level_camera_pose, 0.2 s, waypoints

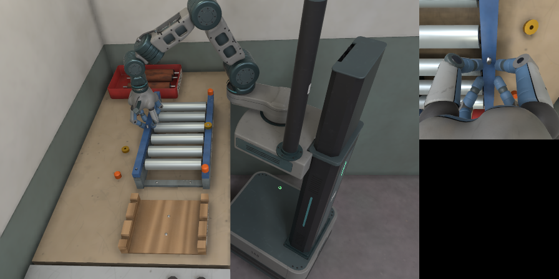R -283 847 956, 0 100 0, -67 0 74, 32, tips 0 -26 155, 25 0 156, 0 25 156, -26 0 156. Base. Camera 933, -4 71 71, 100 5 0
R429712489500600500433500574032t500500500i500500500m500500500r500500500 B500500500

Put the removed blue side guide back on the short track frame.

R429713489500600500433500574017t500524487i461497473m501461474r537497476
